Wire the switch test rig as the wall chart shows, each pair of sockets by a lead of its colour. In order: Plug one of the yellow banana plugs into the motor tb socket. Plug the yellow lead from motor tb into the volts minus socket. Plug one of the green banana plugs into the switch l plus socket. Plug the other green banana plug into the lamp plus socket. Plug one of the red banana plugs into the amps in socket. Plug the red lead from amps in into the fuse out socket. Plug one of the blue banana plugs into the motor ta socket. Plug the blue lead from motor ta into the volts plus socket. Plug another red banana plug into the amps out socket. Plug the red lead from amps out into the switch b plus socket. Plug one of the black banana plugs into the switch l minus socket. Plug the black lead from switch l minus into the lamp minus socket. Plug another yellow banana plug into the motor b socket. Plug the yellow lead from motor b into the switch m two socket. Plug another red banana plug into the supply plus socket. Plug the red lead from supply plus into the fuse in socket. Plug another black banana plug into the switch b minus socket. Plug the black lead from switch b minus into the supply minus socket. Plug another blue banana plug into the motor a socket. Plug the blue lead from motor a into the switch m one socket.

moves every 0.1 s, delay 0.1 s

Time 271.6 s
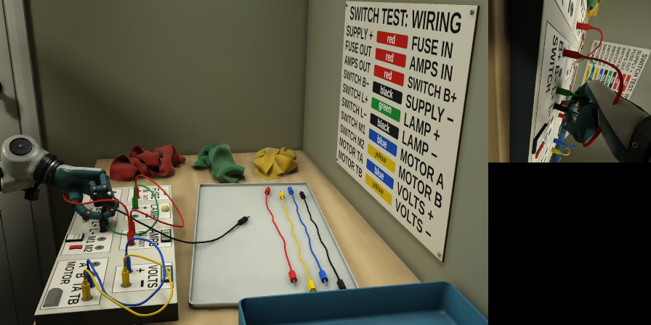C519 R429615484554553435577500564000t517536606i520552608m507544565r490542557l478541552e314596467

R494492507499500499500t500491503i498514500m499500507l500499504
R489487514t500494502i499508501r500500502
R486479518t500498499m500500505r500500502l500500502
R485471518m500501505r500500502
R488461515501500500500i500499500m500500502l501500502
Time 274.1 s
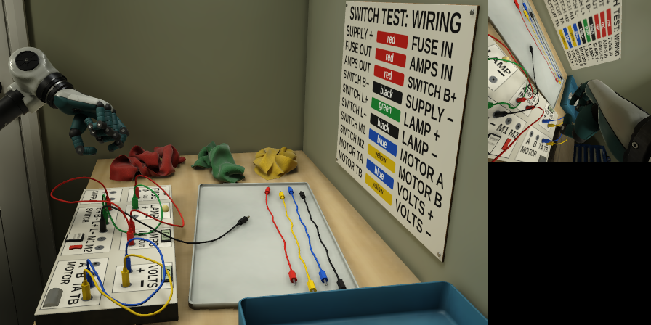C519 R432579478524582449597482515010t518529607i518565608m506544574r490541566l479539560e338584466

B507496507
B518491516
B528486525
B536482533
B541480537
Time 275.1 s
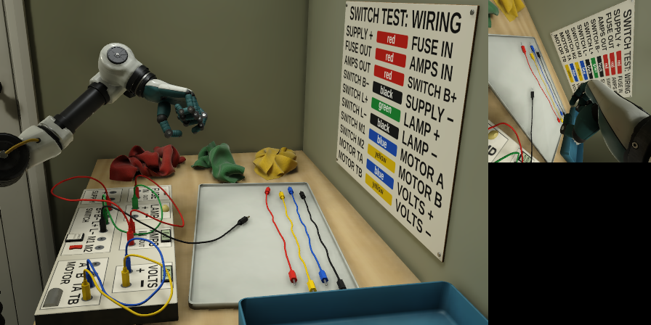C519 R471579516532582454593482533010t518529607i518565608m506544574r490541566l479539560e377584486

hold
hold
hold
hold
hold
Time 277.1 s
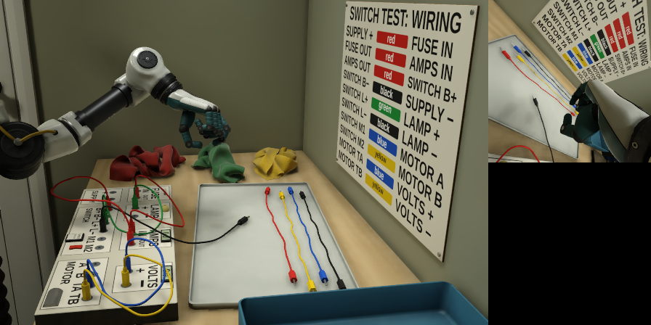C519 R481588511515595473599484499010t518529607i518565608m506544574r490541566l479539560e389578483

R513513488513514502500
R513519491513514502500
R514527494513513502500
R516537497512513502500
R517544500511512502500
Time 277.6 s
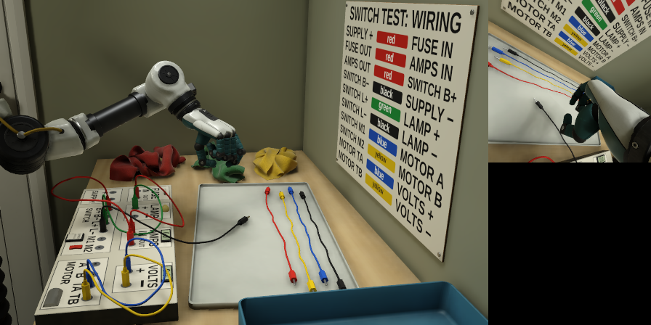C519 R488598508507599491596491475010t518529607i518565608m506544574r490541566l479539560e391575483

R516546502511511501500
R515544503510510501500
R511533502508508500500
R507521502505505500500
R502509501
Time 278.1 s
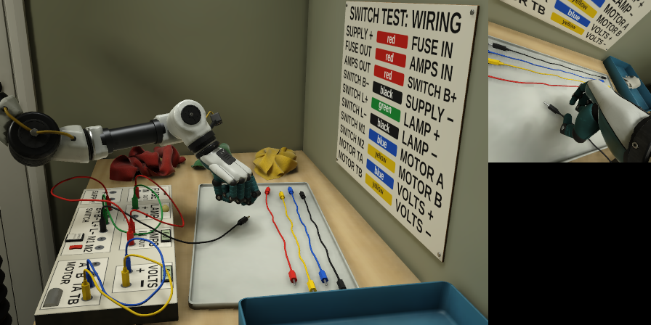C519 R496619509503600507591500458010t518529607i518565608m506544574r490541566l479539560e393575492

hold
hold
R499498500
hold
hold
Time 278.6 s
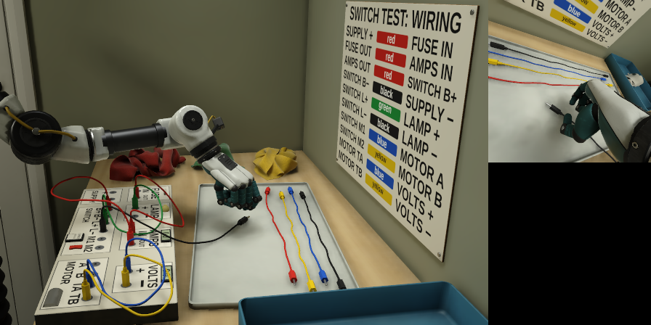C519 R496621509503600508590500457010t518529607i518565608m506544574r490541566l479539560e393575494

R499505501500503499500
R499512501500506499500
R498517501500507500500
R499516501500506500500
R498515500
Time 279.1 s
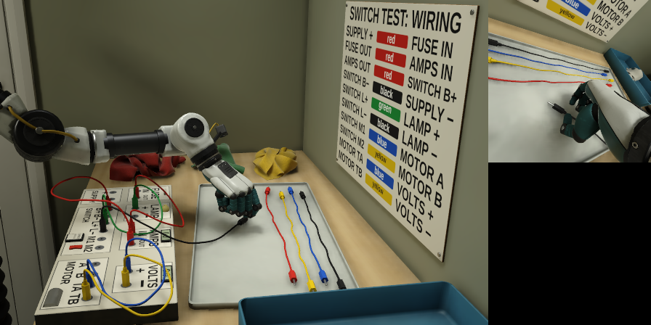C519 R496627509504600508587500451010t518529607i518565608m506544574r490541566l479539560e393575497

R498511500
R498507499
R499504500
hold
hold
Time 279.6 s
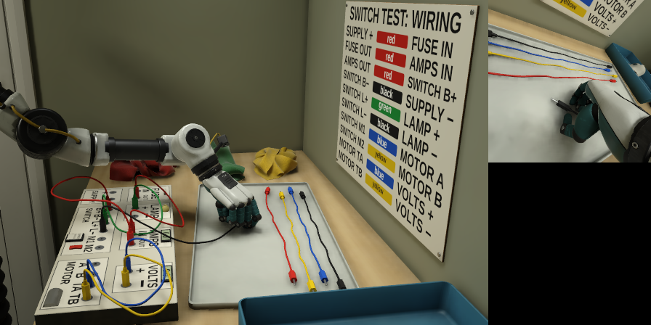C519 R496632509504600507586500449010t518529607i518565608m506544574r490541566l479539560e394574501

hold
R498498500t500505500i500495500
hold
Ri501495500
Ri501495500
Rt500501500i501495500
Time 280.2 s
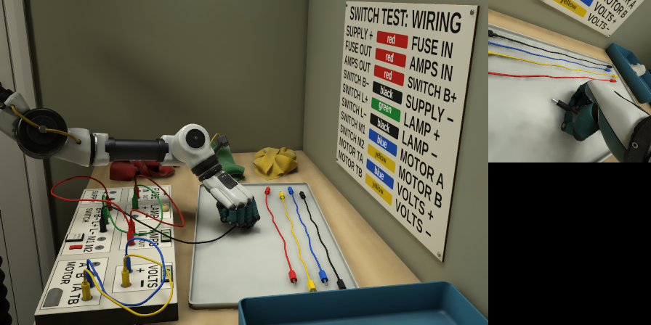C519 R496632510504600508586500449003t518534607i518560608m506543574r490541566l479539560e394574501

Rt500502500i500495500
Rt500503500i500495500
Rt500503500i500495500
Rt500499499i500499499
Rt500504497i501495497m500500499r500500499l500500499
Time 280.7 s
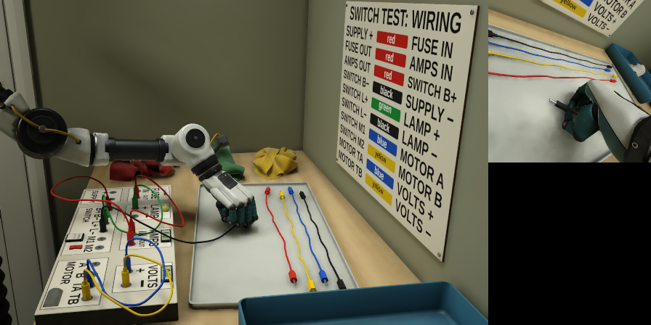C519 R496632509504600507586500449000t518536607i519554609m506543574r490541566l479539560e394574501

Rt501509494i502491494m500500497r500500497l500500497
Rt501512494i502489494l501500497
R498496500i502490494m500500497r500500497
R498494500i502490494m500500497r500500497l501501498
R499491500t502511495m500500497l500500498
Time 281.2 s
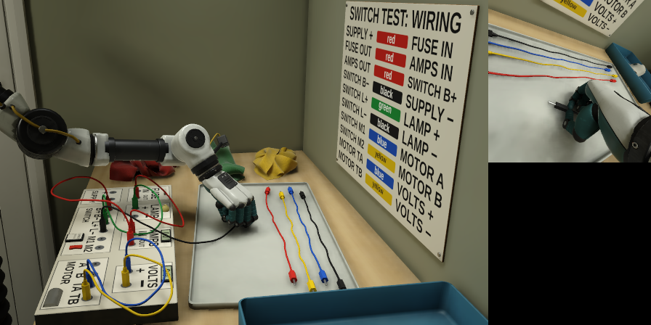C519 R496632510504600508586500449000t517537605i520552607m506543571r490540562l479539556e394575501

R499490500m500500497r500500497l500500498
R498486500t502511494m500500497l500500498
R498480500i503489493m500500497r499501497l500501498
R498477499
R499479499m500500497l500501498
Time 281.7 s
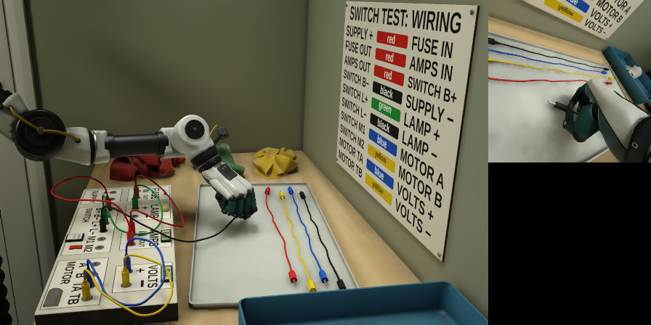C519 R496626510505600507586500449000t517537606i519552608m506544566r490541558l479540553e393575499

R499486500
Rm500501498r500501499l500501499
hold
hold
Rm500501500r500501499
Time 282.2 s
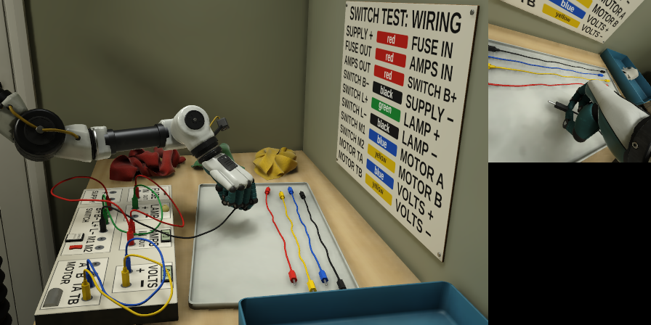C519 R496622510504600508586500449000t517537606i519552608m507544563r490542557l478541551e394574497

R498496499
R498488497498498499500
R498478493495495498500
R497464487492491497500
R496455483490489497500
R496448480488487497500
